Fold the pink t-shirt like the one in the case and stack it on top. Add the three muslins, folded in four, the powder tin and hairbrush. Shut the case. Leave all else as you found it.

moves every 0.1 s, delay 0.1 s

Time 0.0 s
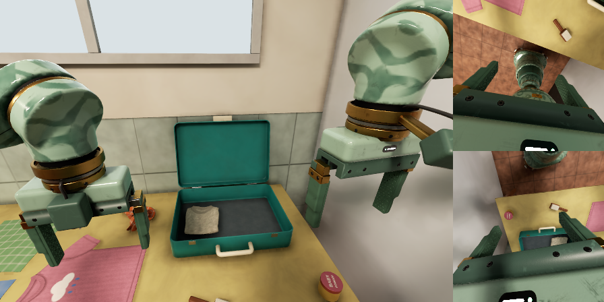C524 R546550309500600500403500477110e608492271 L454566305500600500597500525110e394521268 E486524

hold
E509506
E533521
E566542
E598562
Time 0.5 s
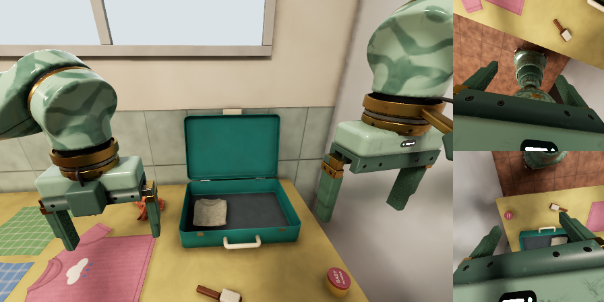C529 R556549303500600500401500489110e613490258 L464564311500600500599500513110e399519282 E493529

E620575
E627580
E617574
E593559
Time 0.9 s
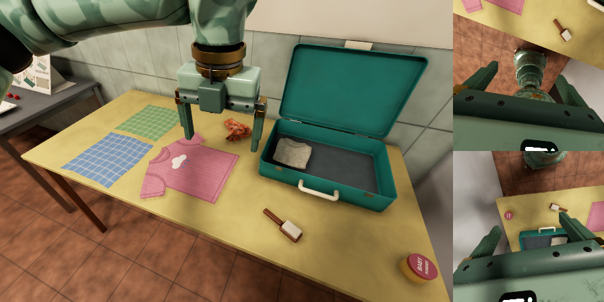C548 R586542269500600500408500540110e613483201 L511557321500600500592500461110e440513329 E523548

E558536
hold
hold
hold
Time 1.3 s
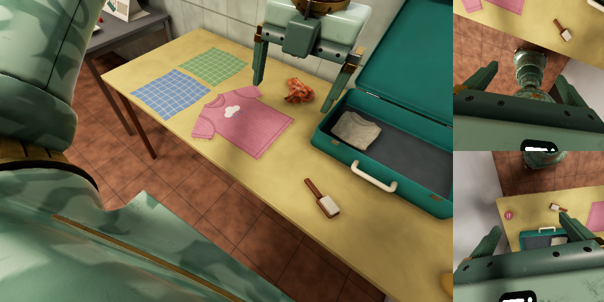C555 R592540253500600500418500558110e605481182 L529555320500600500583500444110e461510341 E535555

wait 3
E498501
E483503
E455507
E423511
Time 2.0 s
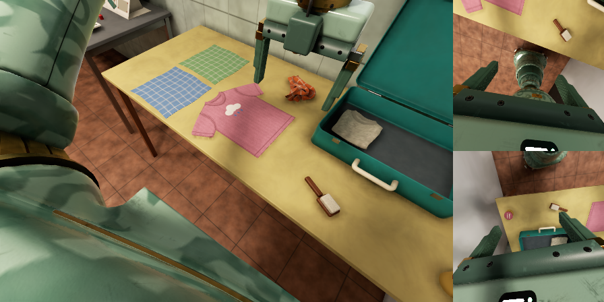C555 R592539255500600500417500556110e605481183 L527555320500600500583500445110e459510341 E534555

E400514
E394515
E408513
E439509
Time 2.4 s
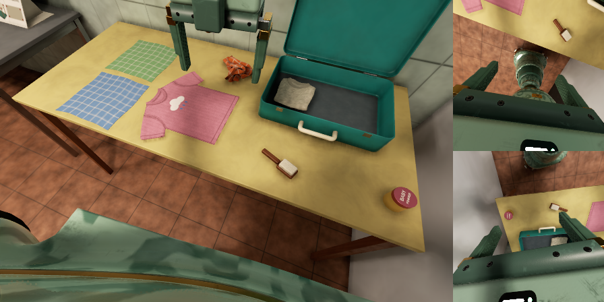C559 R574538292500600501401500516110e617480233 L488554324500600500599500485110e418509314 E509559

hold
hold
hold
hold
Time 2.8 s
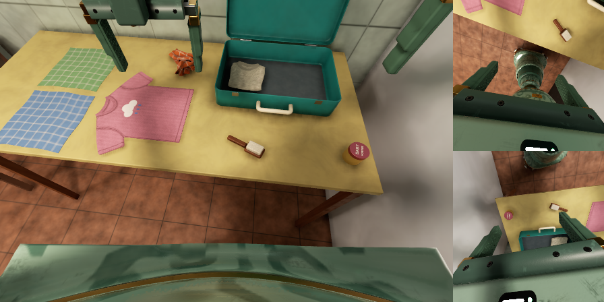C560 R565538303500600501400500501110e616480251 L475553321500600500600500501110e407509300 E500560

hold
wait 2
R500502500 L500503500
R500508500e498505499 L500508500e500504500
R500515500e497512499 L500515500e499508501
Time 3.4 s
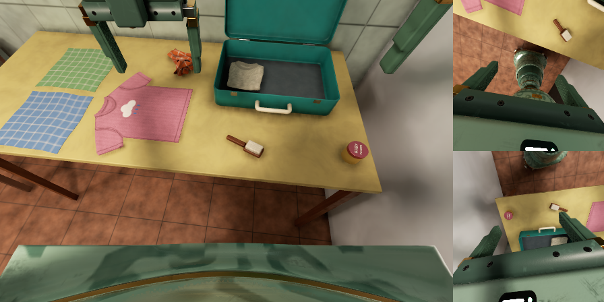C560 R565539303500600501400500501110e616479251 L475554321500600500600500501110e406509300 E500560

R500520501e498517500 L499520501e499514502
R500524501e499519502 L500524501e498518504
R500524500499500500500e501520503 L500524500e499520505
R500521500e501520503 L500521499499500500500e499519505
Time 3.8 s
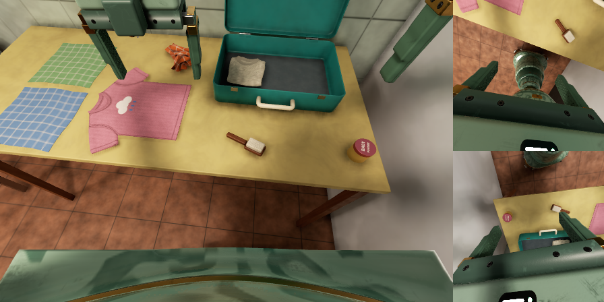C560 R565540300500600500400500501110e615479248 L474556318500600500600500501110e406507298 E500560

R500519500e501520501 L500519499e499518504
R500520499e502521501 L500521500e499519505
R500519499e502521502 L500519500e499519505
R500519500e502520502 L500518500e498518505
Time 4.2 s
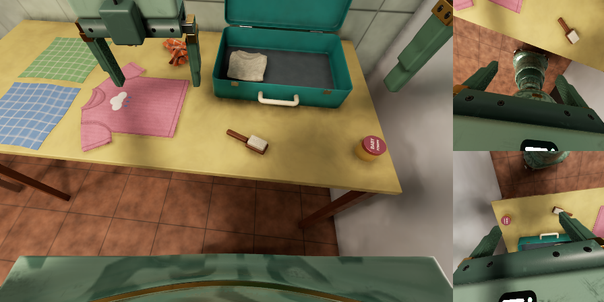C560 R565540296500600500400500501110e616479245 L474555315500600499600500501110e405506297 E500560

R500519500e502520502 L500519499e498519505
R500518500e502520502 L499518499e498519505
R500518499e502521502 L499518500e499518505
R500519499e502522502 L500519499e499519506
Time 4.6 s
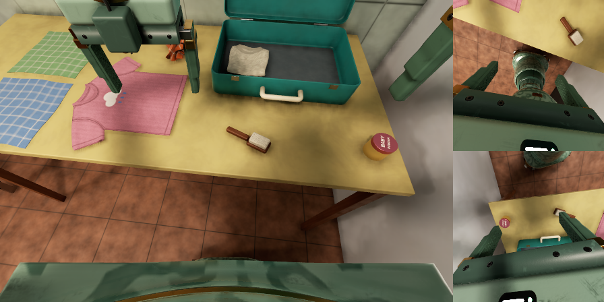C560 R565540293500600500400500501110e616478243 L474555311500600499600500501110e404505295 E500560

R500520499e503523502 L500520499e499520507
R499517498e502522500 L500517499e499518506
R499511498501500500500e501520499 L500511498501500500500e499515505
R500504498
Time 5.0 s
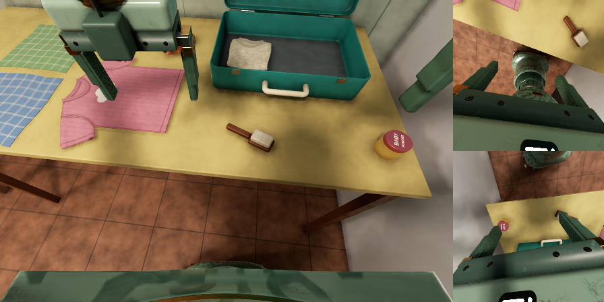C560 R564538288500600500400500501110e617478239 L474554306500600499600500501110e404504293 E500560

L500500498
hold
hold
hold
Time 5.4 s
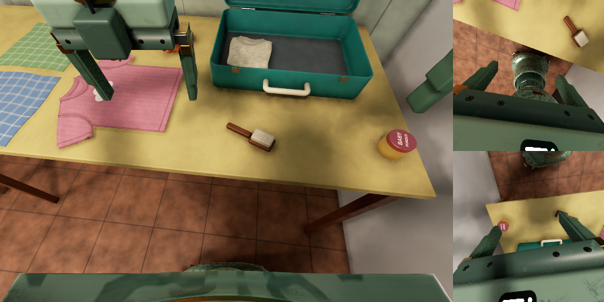C560 R564537287500600501400500501110e618479238 L474553305500600500600500501110e404504293 E500560

hold
B501502500
B503506499
B506511498
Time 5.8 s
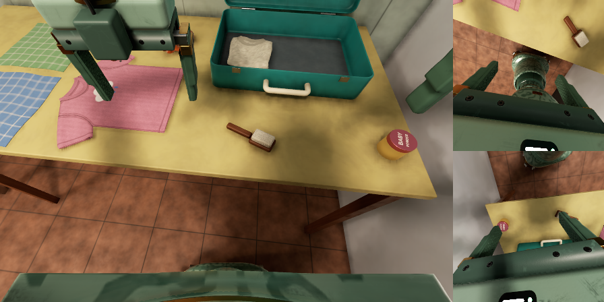C560 R564537287500600501400500501110e618479238 L474553305500600500600500501110e403504294 E500560

B509517497
B512522496
B515527496
B517531495
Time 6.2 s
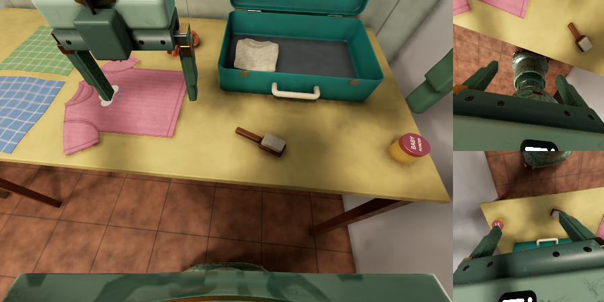C560 R564537287500600501400500501110e618479238 L474553305500600500600500501110e404504293 E500560

B519536494
B521539494
B524543493
B525545493
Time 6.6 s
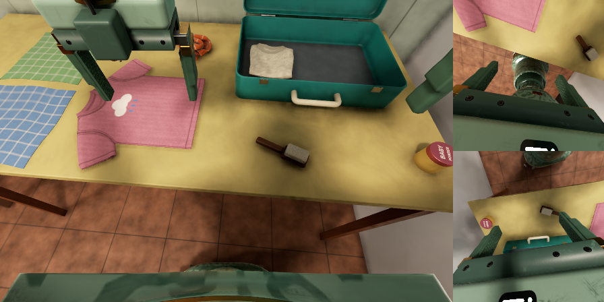C560 R564537287500600501400500501110e620479237 L474553305500600500600500501110e406504292 E500560

B525546493
B526548492
B527549492
B527550492
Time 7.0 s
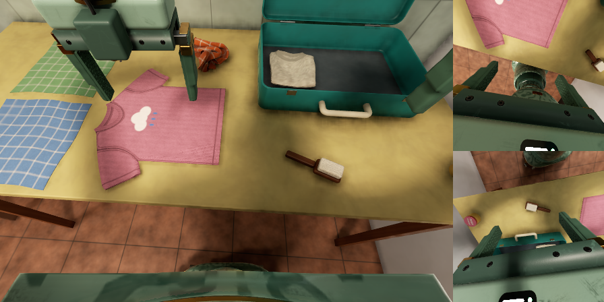C560 R564537287500600501400500501110e618479238 L474553305500600500600500501110e404504294 E500560

B527549492
B527549492
B525546493
B524545493
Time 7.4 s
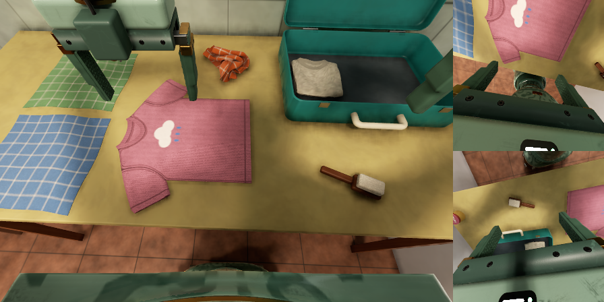C560 R564537287500600500400500501110e618479238 L474553305500600500600500501110e404504293 E500560

B523542493
B521538494
B519534494
B516531495
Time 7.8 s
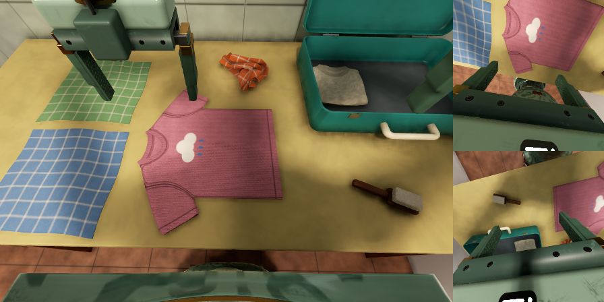C560 R564537287500600500400500501110e618479238 L474553305500600500600500501110e404504293 E500560

B514526496
B512521497
B508516498
B505510498
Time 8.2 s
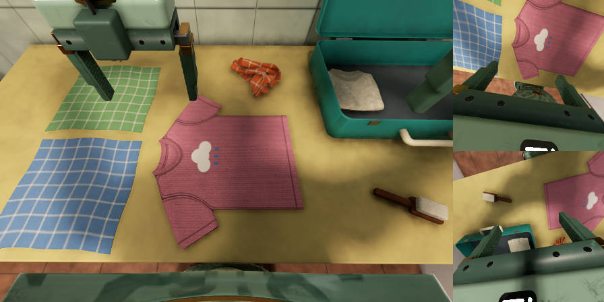C560 R564537287500600500400500501110e618479237 L474553305500600499600500501110e404504293 E500560

B503505499
hold
hold
hold
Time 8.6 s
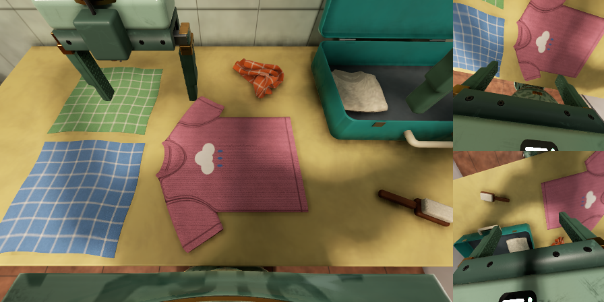C560 R564537287500600500400500501110e618479238 L474553305500600500600500501110e404504293 E500560

hold
R501499500500501500500
R503499501501503501500
R507499503502507502500
R513498505502511504500
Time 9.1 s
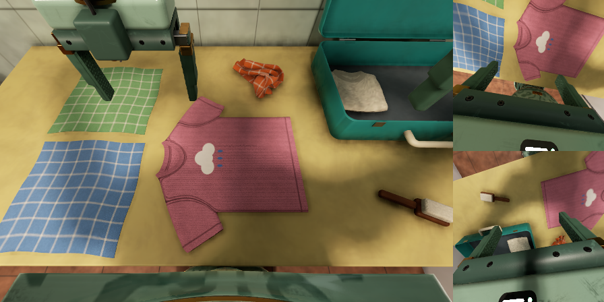C560 R566537288498600502400498506110e619481236 L474553305500600500600500501110e404504293 E500560

R518498507503515506500
R521499508503519507500e516519486
R524501508502521508500e517522485
R526504509502524510500e520530486
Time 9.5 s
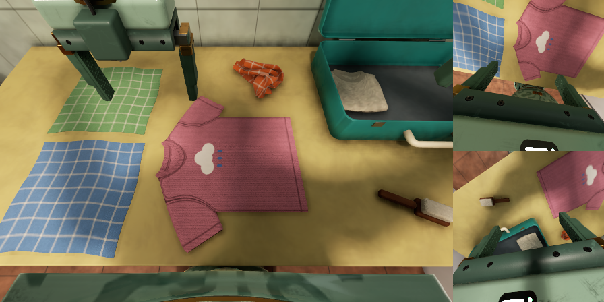C560 R575537291488599508407486533110e627490231 L474553305500600500600500501110e404504293 E500560

R527508511501526512500e521537488
R525513512499526514500
R521519513496526515500
R515524514494525515500e516548505
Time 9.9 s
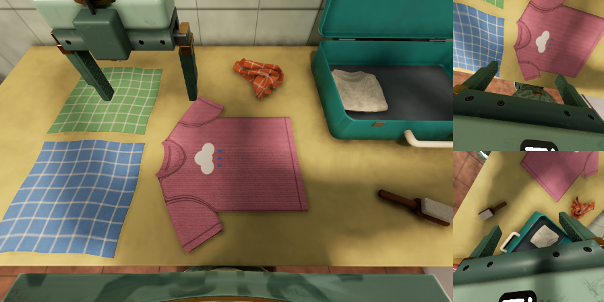C560 R586543297471595514432469566110e636508227 L474553305500600500600500501110e404504293 E500560

R508528517492524514500e513550514
R499532519490521513500e508548522
R488534521488518512500e503548530
R478533523486515510500e499544538
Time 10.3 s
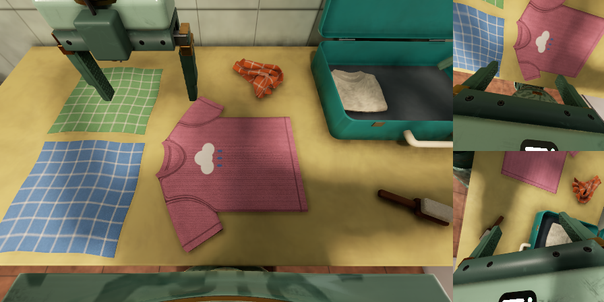C560 R587555304457589513461468586110e640525233 L474553305500600500600500501110e404504293 E500560

R470532524486513506500e493536544
R463528524487510502500e487527550
R459526522487508498500e483518551
R457522519489506494500e479510551
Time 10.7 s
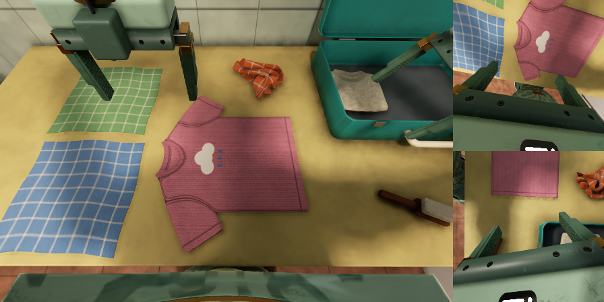C560 R571570316452588500481490598110e635543258 L474552305500600500600500501110e404504293 E500560

R458518516491505491500e475502550
R462515514493505488500e474494546
R466513513496505486500e473488541
R471511512499505485500e473484536
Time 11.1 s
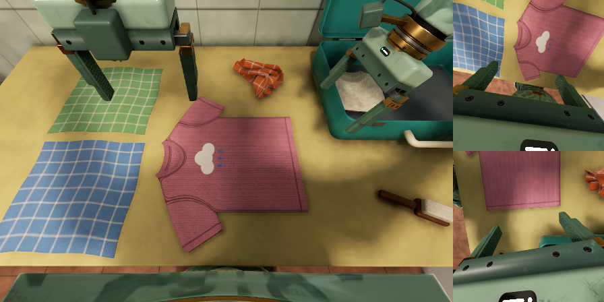C560 R554578323468594492488504599110e623542279 L474553305500600500600500501110e404504293 E500560

R478508510501505485500e475481530
R484505509502505485500e476481525
R488503509503504487500e478482520
R492502507504504489500e482484515
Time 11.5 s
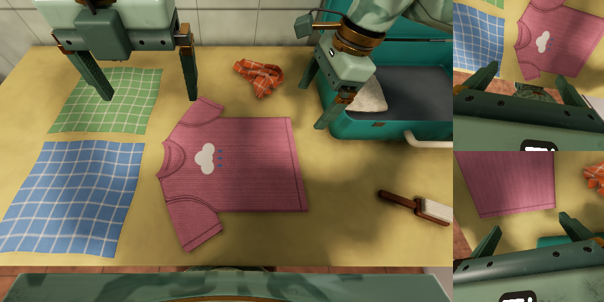C560 R546581328489599495497505600110e612534291 L474553305500600500600500501110e404504293 E500560

R495501506504503491500e487487510
R497500505503502493500e490490507
R498500502502501496500e494495504
R499500500
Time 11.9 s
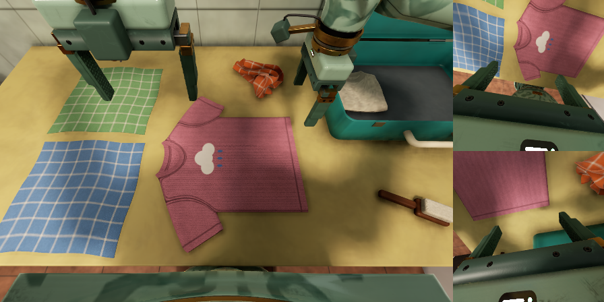C560 R544581330500600500501500600110e607529295 L474553305500600500600500501110e404504293 E500560

R500499500
hold
hold
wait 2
R500501499500500500495 L498503507500493500495
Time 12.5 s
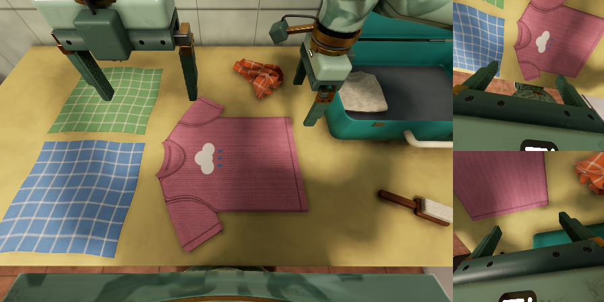C560 R544581330500600500500500600110e607529295 L474553305500600500600500501110e404504293 E500560

R500501499500500500489 L496507514500485500489
R500502500 L495509516500483500500
R500503500500500500495 L495510515500483500495
R500503499 L496510514500483500500
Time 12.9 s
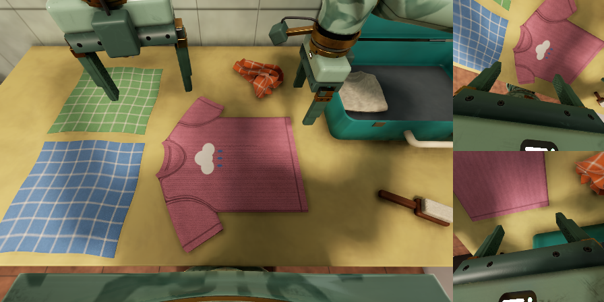C560 R544582330500600500500500600094e607530294 L472557312500600499597500525094e403507294 E500560

R500504499500500500494 L496510514501483500494
R500505499 L496511514501483500500
R500505500500500500495 L496512513500483500495
R500505500 L496513512500483500500
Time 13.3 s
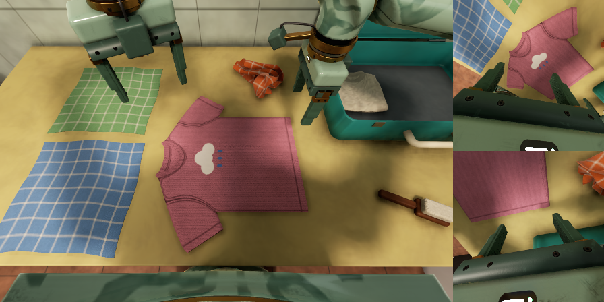C560 R544585330500600500501500600083e607531295 L470562318500600499587501550083e403511295 E500560

R500505499500500500494 L496513511501483500494
R500506499 L497514511501483500500
R500506500501500500495 L497514510500483500495
R500507500 L497515510500483500500
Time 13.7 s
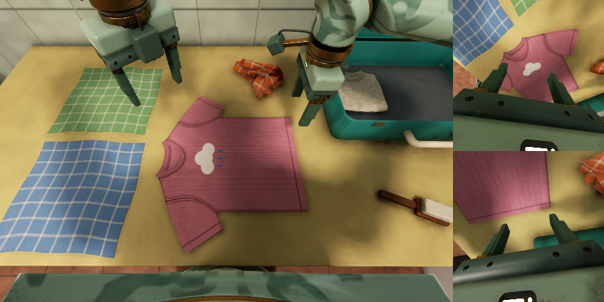C560 R544587330500600500500500600072e607532295 L469568323500600500573501568072e402514296 E500560

R500507499500500500494 L497515509501483499494
R500507499 L497515508501483500500
R500507499500500500495 L498516507500483500495
R500508499 L499516506500483500500
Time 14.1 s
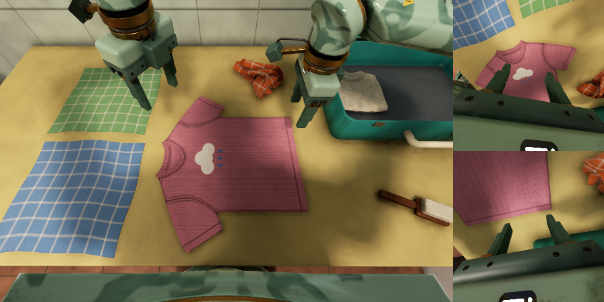C560 R544591330500600500500500600061e607534295 L468576327500600500549500587061e402521298 E500560

R500508500500500500494 L498517505500483500494
R500508500 L498517505501483500500
R500508499500500500495 L499517504501483500495
R500509499 L500517503500483500500
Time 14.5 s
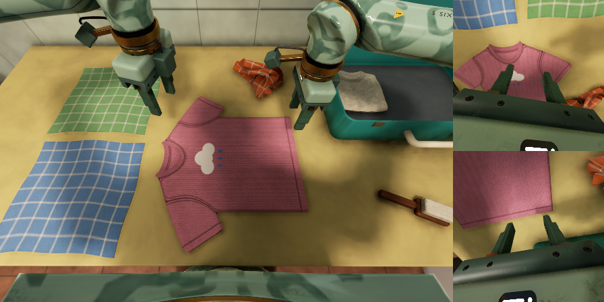C560 R544595330500600500500500600050e607537295 L467584330500600500524500597050e402526299 E500560

R500509499500500500496 L500517502500484499496
R500509499 L499518501500486500500
R500509500 L499519500500488500500
R500510500 L500519500
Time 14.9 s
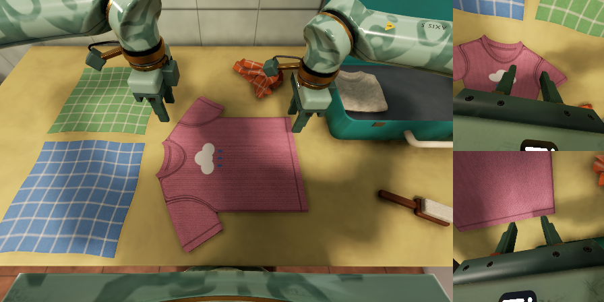C560 R544599330500600500500500600046e607538295 L467591330500600499504501600046e402531299 E500560

R500511499 L500520500501498500500
R500512499 L500522499
R499513499 L500523499
R499514499 L500524500
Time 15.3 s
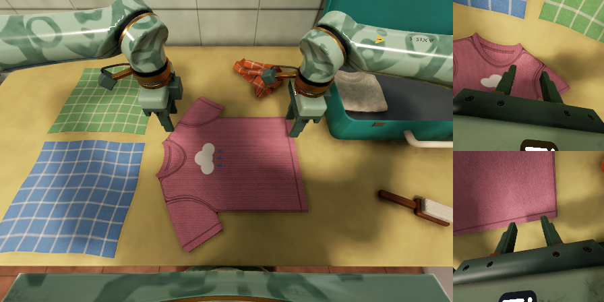C560 R544605330500600500501500600046e606542295 L467602330500600500501500600046e402538299 E500560

R500513500 L500523500
R500508500 L501513499
R500502499 L500503499
hold
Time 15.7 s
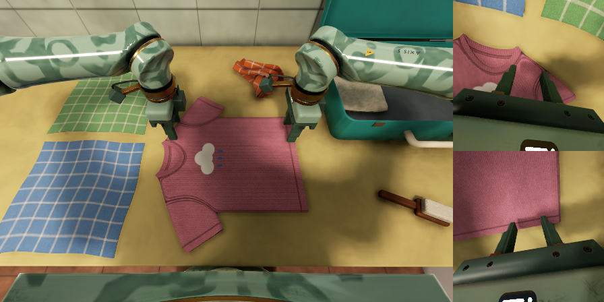C560 R544609330500600500500500600046e606544294 L467609330500600500501500600046e403541299 E500560

hold
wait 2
R500502500 L501502500
R500505500 L501505500
R500507499 L501507500
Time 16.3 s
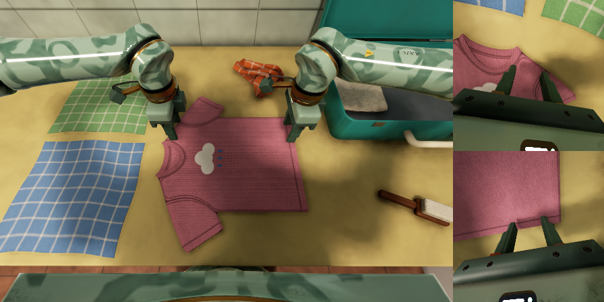C560 R544610330500600500501500600046e606545295 L467610330500600500501500600046e403542299 E500560

R500506499 L501507499
R500506499 L501506499
R500506499 L501505499
hold
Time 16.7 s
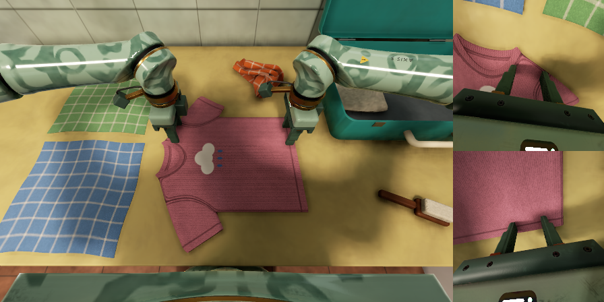C560 R544613330500600500501500600046e606546294 L467613330500600500501500600046e404544299 E500560

L500501500
hold
hold
R500503500 L500501499
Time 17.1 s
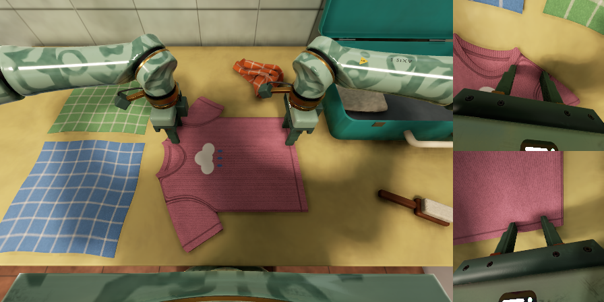C560 R544613330500600500501500600046e606546294 L467613330500600500501500600046e404544299 E500560

R500504500 L500502499
hold
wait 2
L500501501
R500502500
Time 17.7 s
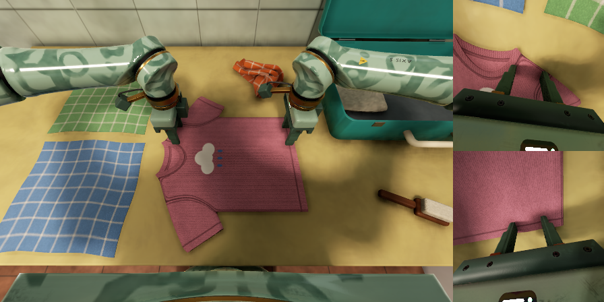C560 R544613330500600500501500600046e606546295 L467614330500600500501500600046e404544299 E500560

L500501500
hold
hold
R500502499500500500495 L500501500500500500495
hold
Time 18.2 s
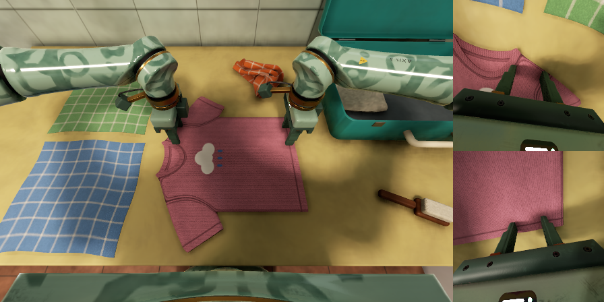C560 R544613330500600500501500600045e606546295 L467614330500600500501500600046e404544299 E500560

hold
hold
R500502500500500500496 L500500500500500500496
hold
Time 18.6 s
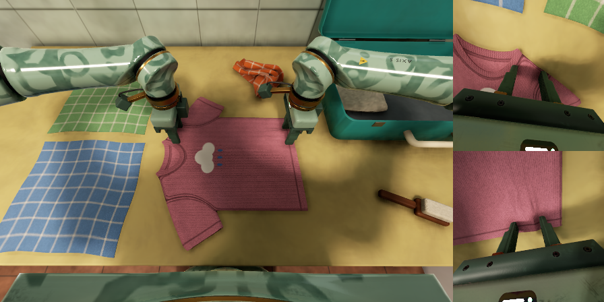C560 R544613330500600500501500600041e606546295 L467614330500600500501500600041e404544299 E500560

hold
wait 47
R501502500500500500495 L500501500500500500495
hold
hold
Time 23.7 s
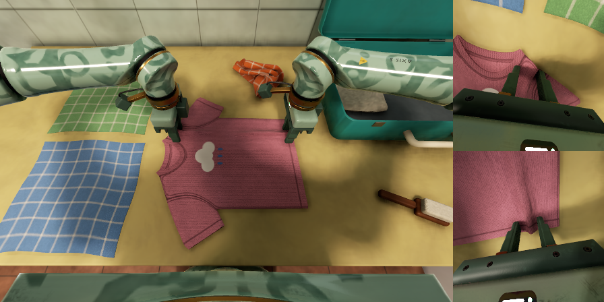C560 R544613330500600500501500600032e606546295 L467614330500600500501500600032e404544299 E500560

hold
R500502500500500500495 L500501500500500500495
hold
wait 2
R500502499500500500495 L500500500500500500495
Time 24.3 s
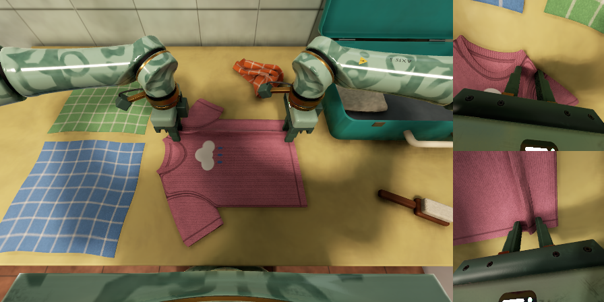C560 R544613330500600500501500600027e606546295 L467614330500600500501500600027e404544299 E500560

hold
hold
hold
R501502500500500500496 L500501500500500500496
hold
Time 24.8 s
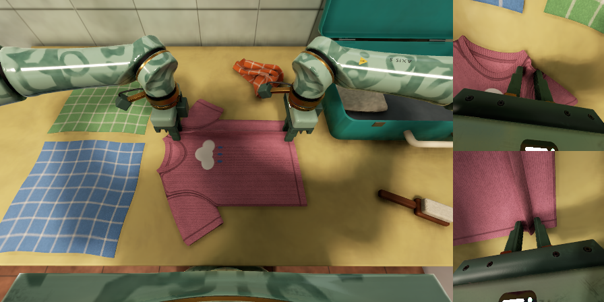C560 R544613330500600500501500600022e606546295 L467614330500600500501500600022e404544299 E500560

hold
hold
R500502499500500500495 L500500500501500500495
hold
L499501500500500500500
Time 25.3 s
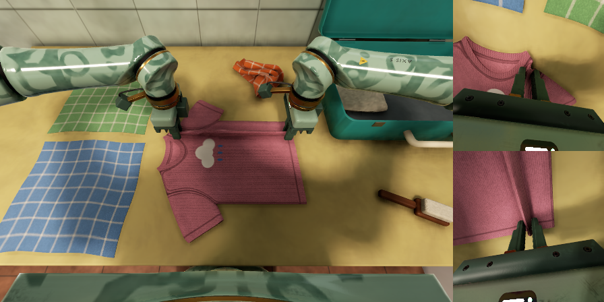C560 R544613330500600500501500600014e606546295 L467614330500600500501500600013e404544299 E500560

hold
R501502500499500500496 L500500500500500500496
hold
R500502500500500500500
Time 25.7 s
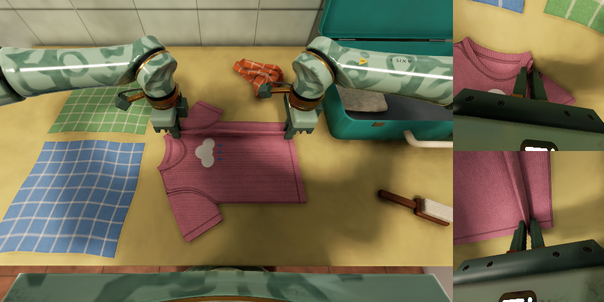C560 R544613330500600500501500600009e606546295 L467614330500600500501500600009e404544299 E500560

hold
R501502499500500500497 L500501500500500500497
hold
R500502500500500500503 L500500500500500500503
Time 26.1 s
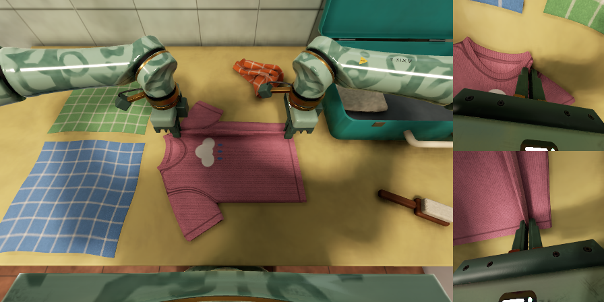C560 R544613330500600500501500600005e606546295 L467614330500600500501500600005e404544299 E500560

hold
R501502499500500500495 L500501500500500500495
hold
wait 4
R500495500 L500493499
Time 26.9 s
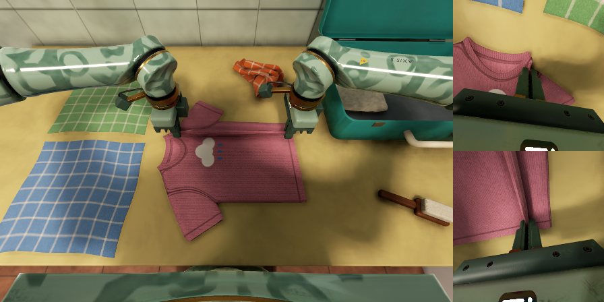C560 R544613330500600500501500600004e606546294 L467614330500600500501500600003e404544299 E500560

R500488500 L499485500
R500482500 L499481500
R500480500 L500480500
R500478501 L500479500
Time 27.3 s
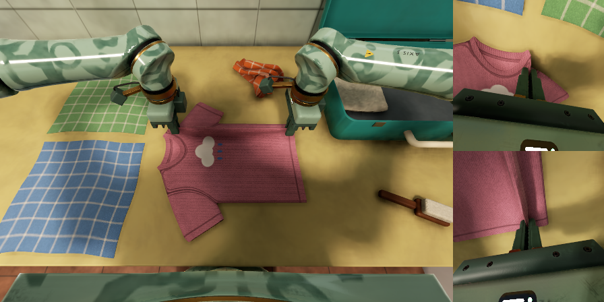C560 R544608330500600500501500600004e606544294 L467609330500600500501500600003e403541299 E500560

R501478501 L500478501
R500476501 L499476501
R500474502 L500474502
R500473504 L500472504
